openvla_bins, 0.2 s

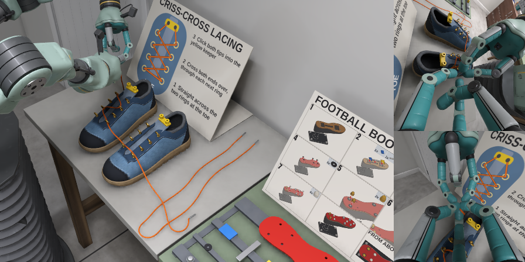R -236 -189 1362, 9 -24 97, 89 46 3, 0, tips 0 -6 146, 8 5 146, -6 3 146. L -236 -207 1382, 11 99 -11, -15 -10 -98, 21, tips 0 -28 100, 12 -7 146, -12 -7 146. Base. Camera 1000, 0 -72 -70

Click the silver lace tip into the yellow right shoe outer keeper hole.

128 128 128 128 128 128 2 128 128 128 128 128 128 128 128 128 128 128 128 128 128 128 37 128 128 129 128 128 128 128 128 128 128 128 140
